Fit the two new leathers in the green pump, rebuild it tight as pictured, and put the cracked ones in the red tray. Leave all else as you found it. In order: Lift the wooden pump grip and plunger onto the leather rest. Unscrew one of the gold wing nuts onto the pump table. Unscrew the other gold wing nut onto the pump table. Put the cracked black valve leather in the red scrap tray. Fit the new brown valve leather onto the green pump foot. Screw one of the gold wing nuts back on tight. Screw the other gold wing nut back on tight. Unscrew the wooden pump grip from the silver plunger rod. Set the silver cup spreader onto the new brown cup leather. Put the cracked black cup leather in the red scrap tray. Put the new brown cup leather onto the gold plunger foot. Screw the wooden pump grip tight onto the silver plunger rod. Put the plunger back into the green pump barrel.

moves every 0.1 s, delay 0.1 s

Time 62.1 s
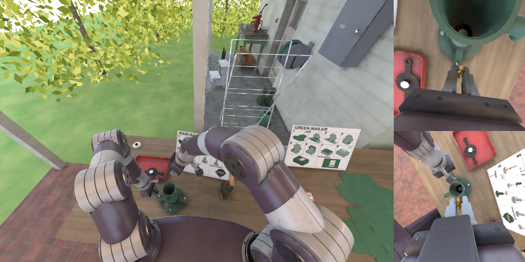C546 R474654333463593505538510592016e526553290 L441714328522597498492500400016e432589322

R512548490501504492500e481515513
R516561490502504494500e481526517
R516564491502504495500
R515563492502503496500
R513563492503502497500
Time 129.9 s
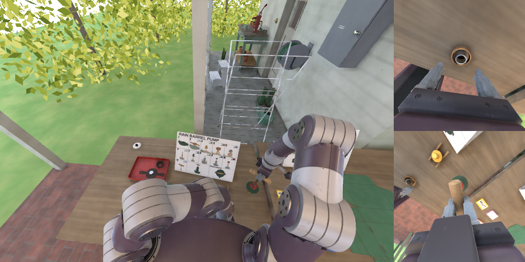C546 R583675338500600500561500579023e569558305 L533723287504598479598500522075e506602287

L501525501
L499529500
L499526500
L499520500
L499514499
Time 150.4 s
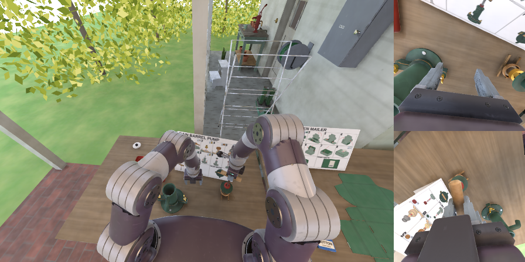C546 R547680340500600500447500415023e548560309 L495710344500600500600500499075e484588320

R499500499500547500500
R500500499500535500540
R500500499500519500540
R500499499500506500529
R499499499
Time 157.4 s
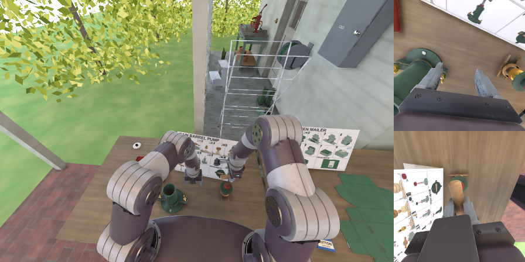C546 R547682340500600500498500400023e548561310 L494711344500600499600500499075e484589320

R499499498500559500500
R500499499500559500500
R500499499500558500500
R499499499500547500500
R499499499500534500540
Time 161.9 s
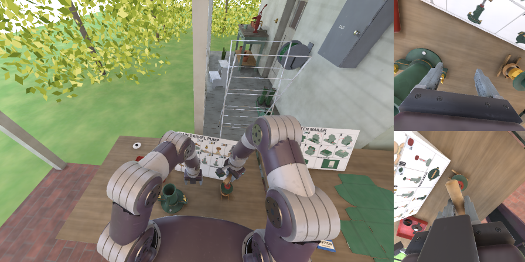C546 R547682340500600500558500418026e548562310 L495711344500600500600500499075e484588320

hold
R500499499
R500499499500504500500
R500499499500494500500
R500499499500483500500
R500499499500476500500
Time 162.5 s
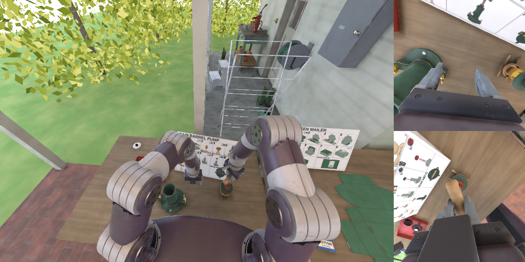C546 R547682340500600500563500422025e548561310 L495711344500600500600500499075e484588320

R500499499500475500500
R500499499501479500500
R500499499501484500500
hold
R500499500501497500500
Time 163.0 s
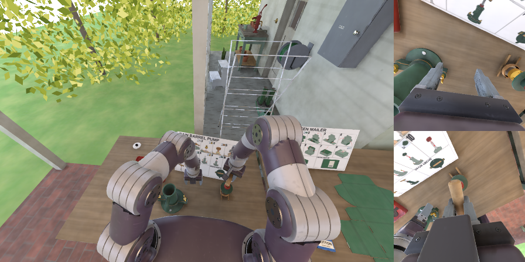C546 R547682340500600500587500450023e548561310 L495711344500600500600500499075e484588320

hold
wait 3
R500499500
R500499501
hold
hold
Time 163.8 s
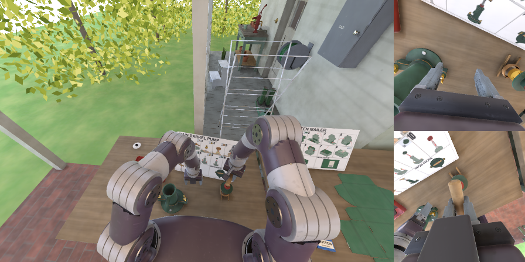C546 R547682340500600499587500451023e548562310 L495711344500600500600500499075e484589320

hold
hold
R500499499501500500523
hold
hold
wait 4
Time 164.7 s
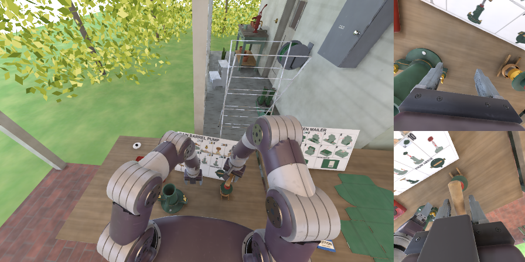C546 R547682340500600500587500451046e548561310 L495711344500600500600500499075e484589320

hold
L502498501500501500485
L510490508500503500500
L521480516500506500500
L532469519500510500500
R500496499 L539462517500512500500
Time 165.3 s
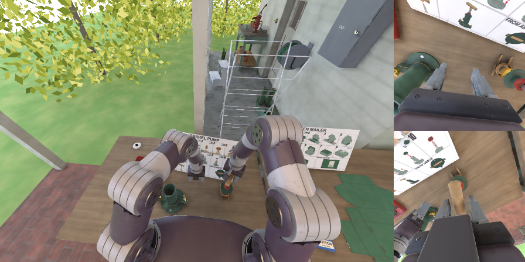C546 R547682340500600500587500451046e548561310 L501705349500600500600500493060e485587320

R500482499 L541457513500512500500
R502468498 L542455508500512499500
R516466497 L543455502500513499500
R533473496 L543455498500513500500
R546486495 L544455494500512500500
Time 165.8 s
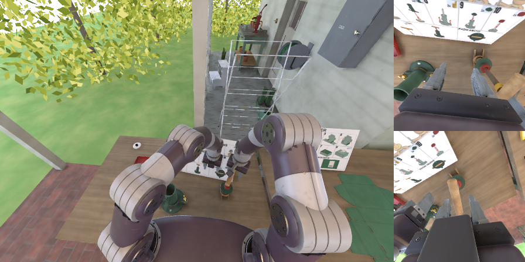C546 R551671340500600500587501451046e550554304 L523683355500600500595500470060e493577315

R552498495500500499500 L544457488500512500500
R553506495 L541464476499513500500
R551509495 L536474467499512500500
R543509495 L522495468499509499500
R533507496 L508513475499506499500
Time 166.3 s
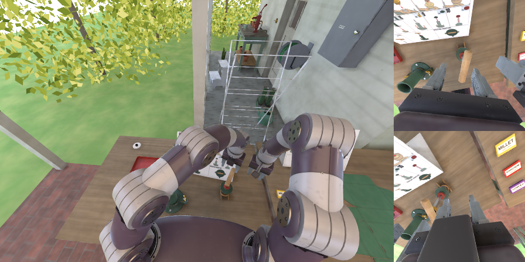C546 R577671338499600500587501451046e564554302 L543665345499600501587501450060e500570305

R518504497 L499515486
R506501499 L498506495500501500500
hold
hold
hold
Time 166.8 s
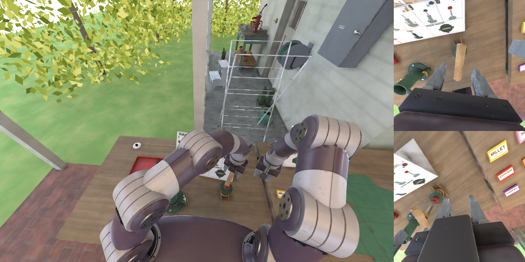C546 R584673337500600500587500451046e569556302 L544669340500600500585500447060e502570303

hold
hold
L499510501500496500500
L499521502500493500500
L500524501500495500500
L500521500
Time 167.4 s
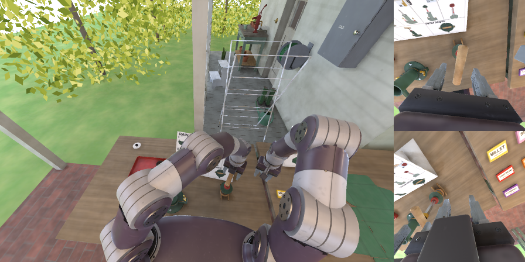C546 R584673337500600500587500451046e569556303 L545675341499600500588500452060e504573305

L499517499
L499512499
L499505499
hold
hold
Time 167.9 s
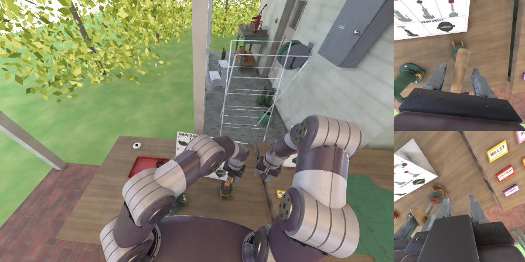C546 R584673337500600500587500451046e569556303 L545682341499600500588500452060e506579306

L499499499500500499460
L499499499500500499460
L498499499500500500460
L499499499500500500477
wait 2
L499487499
L496474499500498500500
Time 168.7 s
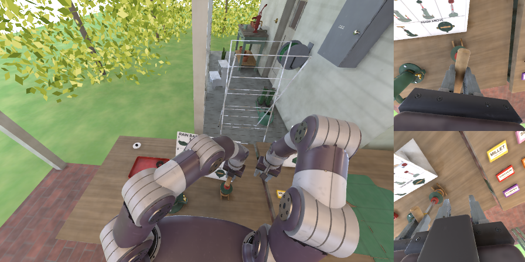C546 R584673337500600500587500451046e569556303 L545682341500600500588500452022e505578306

L486461498500487500500
L471454495500475500500
L460454493500469500500
L455459493500468500500
L453465492500468501500
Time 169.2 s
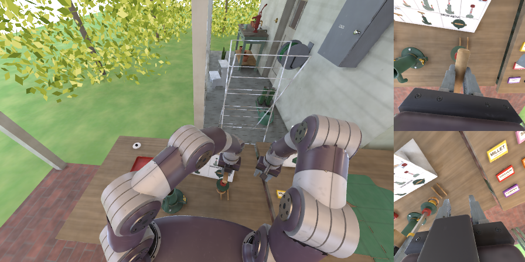C546 R584673337500600500587500451046e569556302 L534665339501600500598499480022e495564301

L453466493499468501500
L452467493499468501500
L452468493499468501500
L451469492500468501500
L450469492500469500500
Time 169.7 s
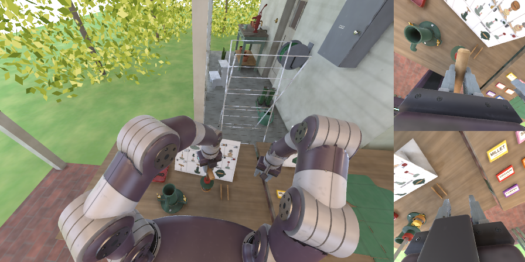C546 R584673337500600500587500451046e569556302 L511650335500600500593500537022e477549291

L449471492500469500500
L448472492500468501500
L449473492500468501500
L449473492500468501500
L448476492500468501500
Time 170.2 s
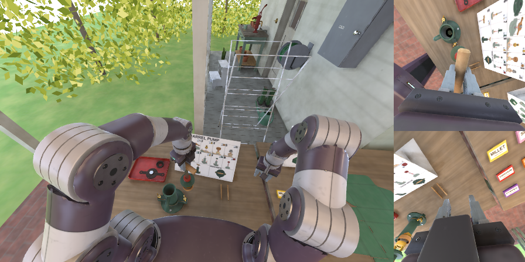C546 R584673337500600500587500451046e570557303 L485636331501600500558499582022e462541277

L448481492500469501500
L456494494500473501500
L468505495500479501500
L483509497499488501500
L494506498
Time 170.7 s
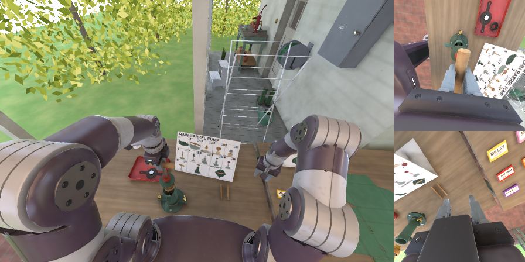C546 R584673337500600500587500451046e570557303 L462632328501600500511500599022e457537269

L499503499
L500500499
L500498499
hold
L500497499
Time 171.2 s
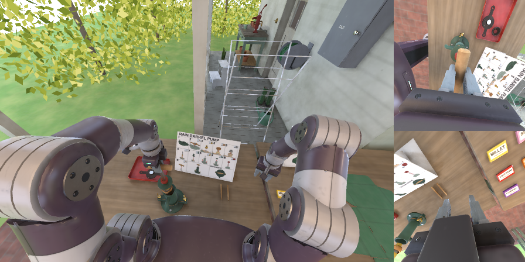C546 R584673337500600500587500451046e570556303 L460635327500600499508501600022e457538271

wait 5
L500496498
hold
hold
hold
L503507500
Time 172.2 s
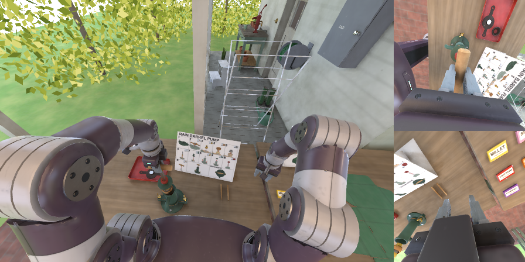C546 R584673337500600500587500451046e570557303 L460635327500600499508501600022e457538270

Re500500499 L504517501e502500518
Re500501498 L503520500e502499521
L501516499
L500511498
L500505498
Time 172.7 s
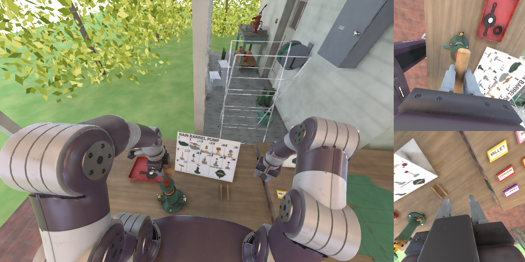C546 R584674337500600500587500451046e569558302 L461645328500600500508500600022e458539278

L500500498
Le500497505
hold
hold
L500499499
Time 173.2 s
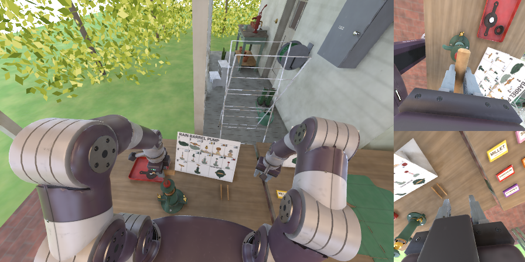C546 R584674337500600500587500451046e569558302 L462647328500600499508501600022e458539280

L500505498
L500512498
L500516498
L500516499
L500516499
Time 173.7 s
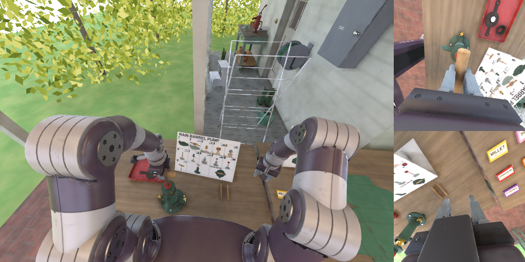C546 R584674337500600500587500451046e569558302 L462653328500600500508500600022e459541284

L499516498
L499516498
L500516498
L500516499
L500516499
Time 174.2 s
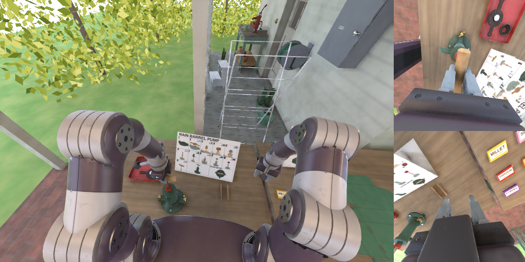C546 R584674337500600500587500451046e569558302 L461663328500600500508500600022e459545293

L500515499
L500512499
L500506498
L500501498
hold
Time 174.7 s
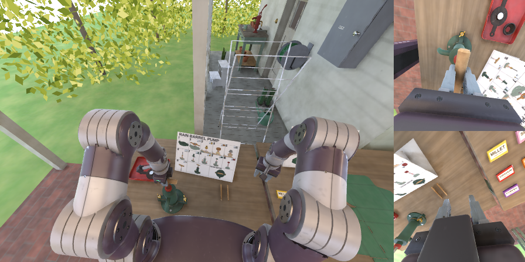C546 R584674337500600500587500451046e569558302 L461671328500600499508501600022e460550299

hold
L499500498
L499500498500500500537
hold
hold
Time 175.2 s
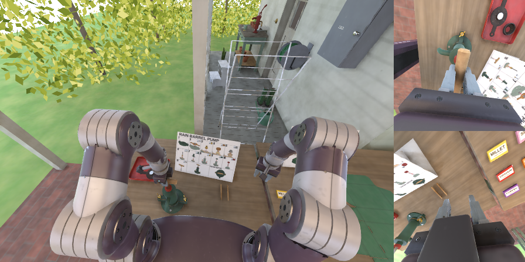C546 R584674337500600500587500451046e569558302 L461671328500600500508500600028e460550299

L500499498
L500498498
L500492499
L499485499
L499477498
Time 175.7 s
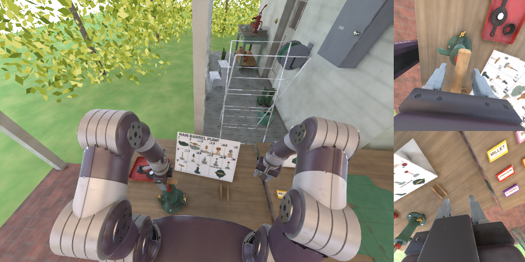C546 R584674337500600500587500451046e569558302 L462670328500600500508500600059e460549298

L497473497500500500534
Re500500499 L484472491e492482477
L468476482
L456488476
L450500473
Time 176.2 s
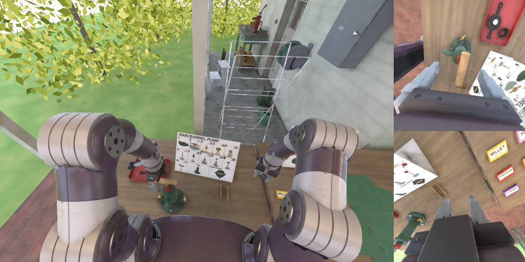C546 R584675337500600500587500451046e569559302 L455658324500600500508500600093e456542286

L449507473
L452510473
L459510477
L467509481
L481506488
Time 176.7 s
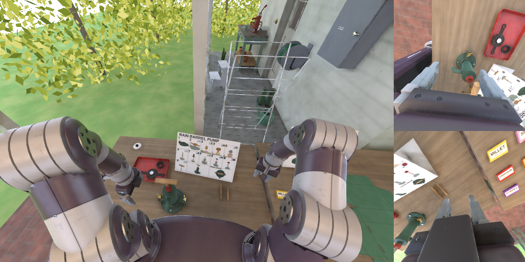C546 R584675337500600500587500451046e570559302 L432661311502600501508499600093e447542282

hold
L499500498
hold
hold
hold
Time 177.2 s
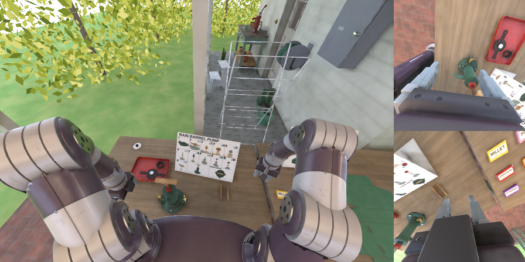C546 R584675337500600500587500451046e569559302 L427662308500600500508500600093e445543282

hold
hold
hold
hold
hold
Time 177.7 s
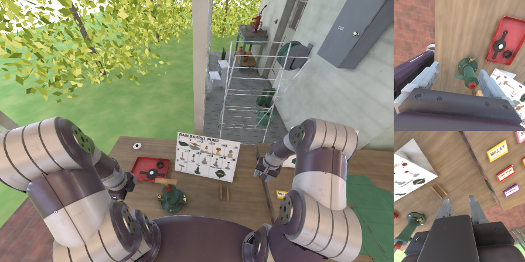C546 R584675337500600500587500451046e569559302 L427662308500600500508500600093e445543282

hold
hold
hold
hold
hold
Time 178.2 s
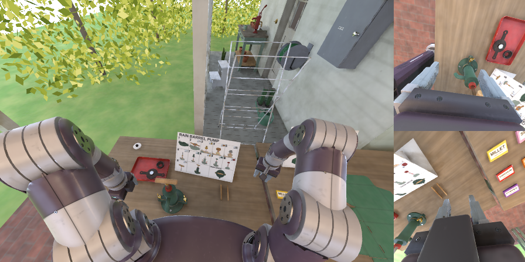C546 R584675337500600500587500451046e569559302 L427662308500600500508500600093e445543282

done
